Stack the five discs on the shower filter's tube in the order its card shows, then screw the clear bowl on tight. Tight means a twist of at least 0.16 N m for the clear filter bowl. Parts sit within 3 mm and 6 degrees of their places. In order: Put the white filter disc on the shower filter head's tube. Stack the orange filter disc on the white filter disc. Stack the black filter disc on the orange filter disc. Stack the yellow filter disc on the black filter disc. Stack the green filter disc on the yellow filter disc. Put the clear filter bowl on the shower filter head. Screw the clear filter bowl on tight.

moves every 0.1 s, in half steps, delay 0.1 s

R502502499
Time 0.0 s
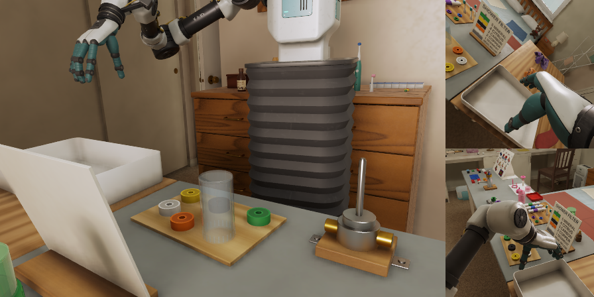C516 R428508457500600500458500409096t515488623i521606624m504606625r487607622l472604602e449485556

B500500503
B500500512
B499501525
B499501538
R503500497 B499501547
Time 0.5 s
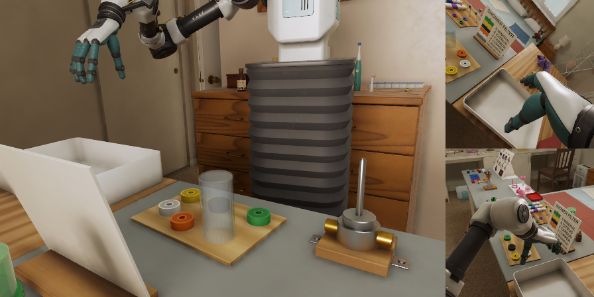C516 R431508451500600500463500407096t515488623i521606624m504606625r487607622l472604602e448485552

B499502556
B499502565
B499502571
B498502575
B498502576
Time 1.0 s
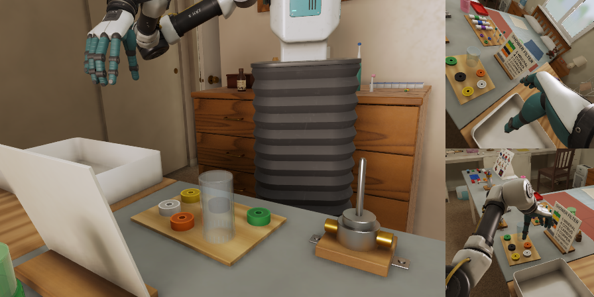C516 R452508422500600500486500401096t515488623i521606624m504606625r487607622l472604602e444485525

B498502577
B499502575
B499502571
B499502564
B498502555
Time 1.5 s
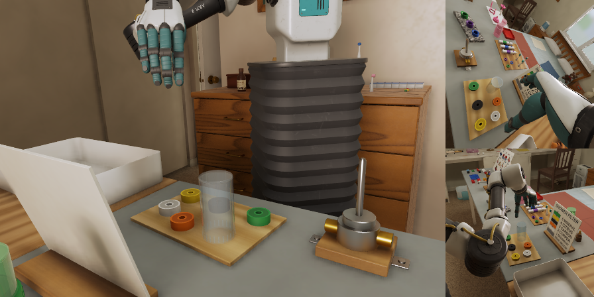C516 R484508395500600500514500401096t515488623i521606624m504606625r487607622l472604602e448485492

B499502546
B499501535
B500500523
B500500511
hold
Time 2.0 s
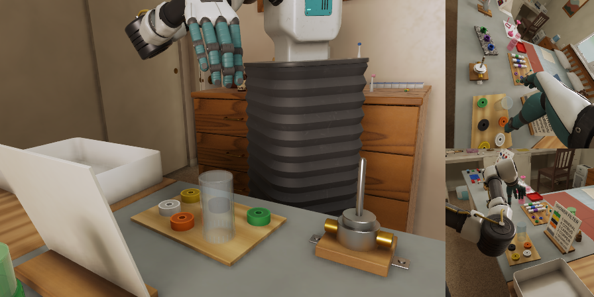C516 R502508385500600500527500404096t515488623i521606624m504606625r487607622l472604602e455485475

hold
B500500500
hold
Ri501500500m501500500r500484501l500495502
Ri502500500r500456492l502471507
Rm502500500r502438465l506442491
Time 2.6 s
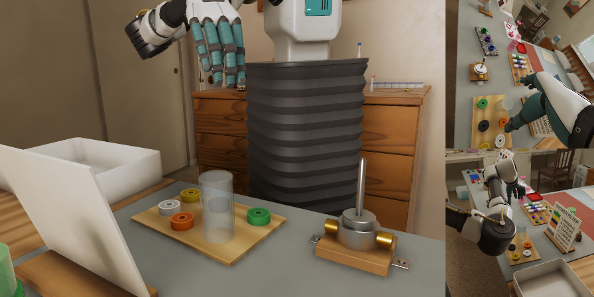C516 R503508385500600500527500404096t515488623i522605624m504606625r487597623l472601604e455485474

Ri502500500r503452448l507441463
Rr503478457l505466455
Rl501493468
Rr500500495l500501487
Rt500503501i500496501m500496500r500500496l500500494
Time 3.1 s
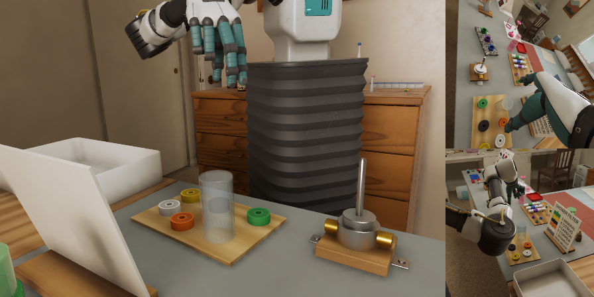C516 R503508385500600500527500404096t515488623i524605624m506606625r491540570l478539564e455485474

R492500494500494500500t500512501i500485501m500488500
R479500484500486500500m500488500r500500497
R461516475500474500500t500513500i500489500m500488500
R450536470500466500500t500511500i500489500m500488500
R446552473500462500500t500513500i500490500m500488500
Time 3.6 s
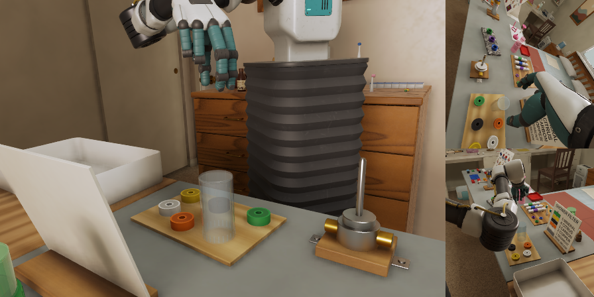C516 R497510382500600501540500408073t515502624i524589626m506592625r490540566l478539559e452478474

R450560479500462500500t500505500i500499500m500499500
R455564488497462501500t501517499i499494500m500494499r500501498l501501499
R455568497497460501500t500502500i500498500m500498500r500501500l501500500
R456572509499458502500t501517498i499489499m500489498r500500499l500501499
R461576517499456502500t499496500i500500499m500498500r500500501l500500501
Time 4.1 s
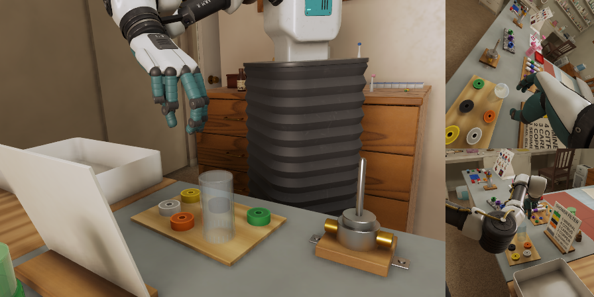C516 R483526378500600500569500428048t516517624i523580626m506582625r490541565l479539559e454483473

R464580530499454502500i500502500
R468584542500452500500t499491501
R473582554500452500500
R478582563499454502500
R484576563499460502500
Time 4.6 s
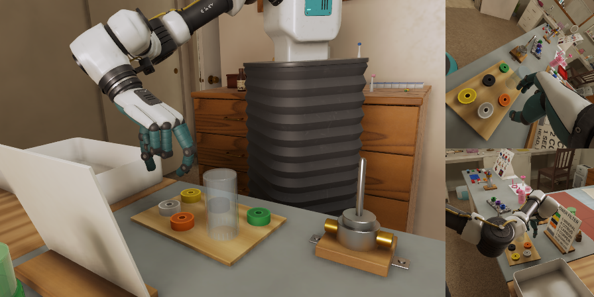C516 R475547388500600500592500462051t515514625i523580625m506580625r490541566l479539560e458489473

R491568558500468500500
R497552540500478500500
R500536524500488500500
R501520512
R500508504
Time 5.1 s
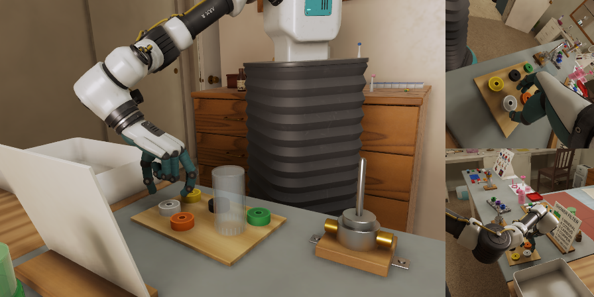C516 R473561399501600500598499482052t515513625i523580625m506580625r490541566l479539560e459494476

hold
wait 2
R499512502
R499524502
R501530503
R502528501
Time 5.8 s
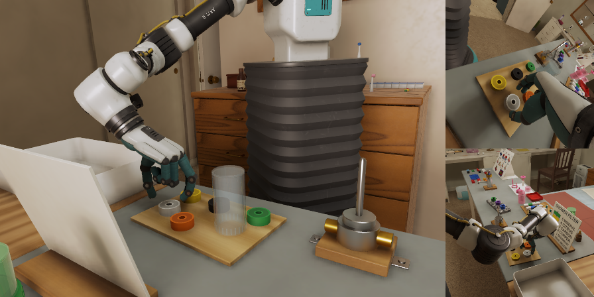C516 R472563399500600500598500482052t515513625i523580625m506580625r490541566l479539560e460495476

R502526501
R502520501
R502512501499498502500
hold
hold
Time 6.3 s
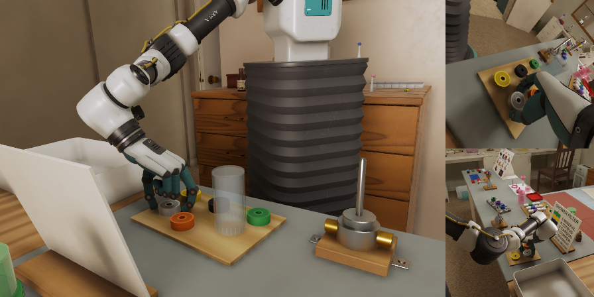C516 R472569399500600500598500483052t515513625i523580625m506580625r490541566l479539560e463499475

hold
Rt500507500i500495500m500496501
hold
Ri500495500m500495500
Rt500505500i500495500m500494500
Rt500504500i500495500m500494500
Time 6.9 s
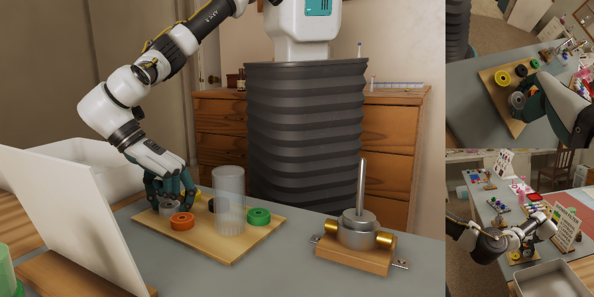C516 R472569399500600499599500483040t515520625i523575626m506575625r490541566l479539560e463499475

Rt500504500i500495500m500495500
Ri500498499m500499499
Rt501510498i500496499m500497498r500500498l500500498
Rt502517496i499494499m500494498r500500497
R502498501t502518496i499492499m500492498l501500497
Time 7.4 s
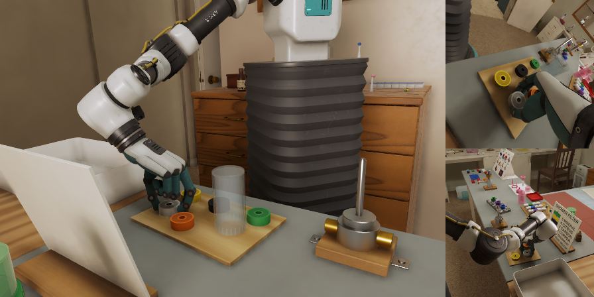C516 R472569399500600499599500483035t515522625i524572625m506572625r490541565l479539559e463499475

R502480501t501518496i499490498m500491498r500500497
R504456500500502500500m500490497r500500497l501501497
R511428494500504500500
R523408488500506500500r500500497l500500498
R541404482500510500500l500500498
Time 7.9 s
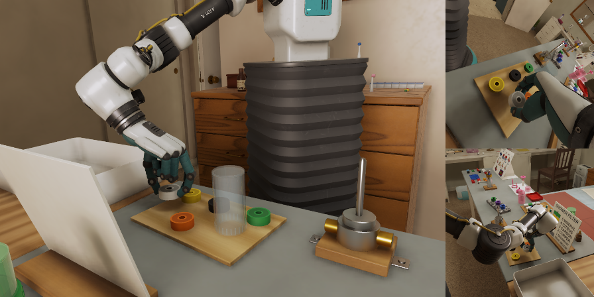C516 R473558399500600499598500481034t515523624i524572625m506572625r491541561l479540555e458493477

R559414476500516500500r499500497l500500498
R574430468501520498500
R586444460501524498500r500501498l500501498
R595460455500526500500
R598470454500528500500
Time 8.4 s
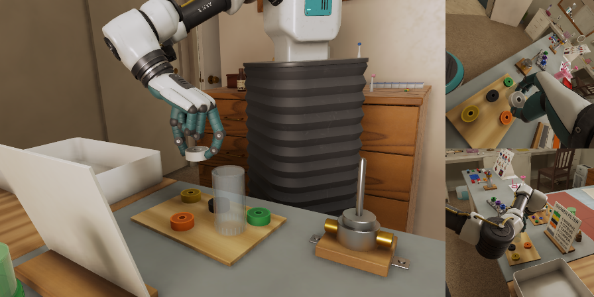C516 R491538391500600500594500465034t515523624i524572625m506572625r490541557l479541552e455487476

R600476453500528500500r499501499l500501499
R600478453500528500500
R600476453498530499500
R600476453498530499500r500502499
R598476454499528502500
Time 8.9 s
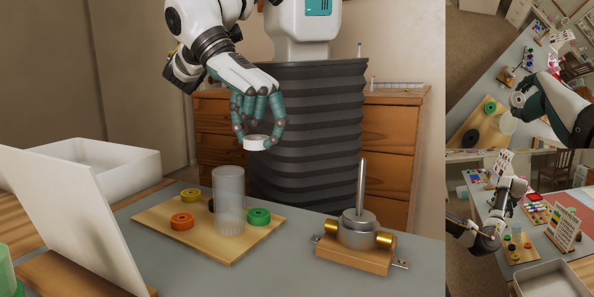C516 R516532379500600500581500442034t515523624i524572625m506572625r490542556l478542551e478508466

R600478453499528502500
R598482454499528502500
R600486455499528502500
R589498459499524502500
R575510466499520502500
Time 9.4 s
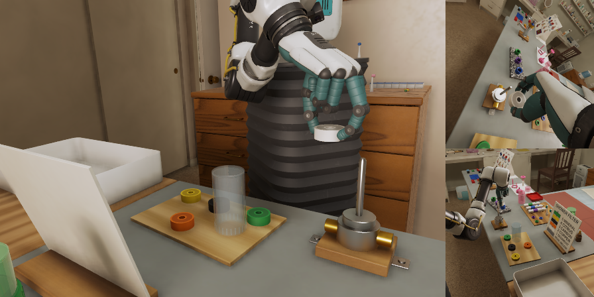C516 R542526366500600500564500424034t515523624i524572625m506572625r490543556l478542551e515516454

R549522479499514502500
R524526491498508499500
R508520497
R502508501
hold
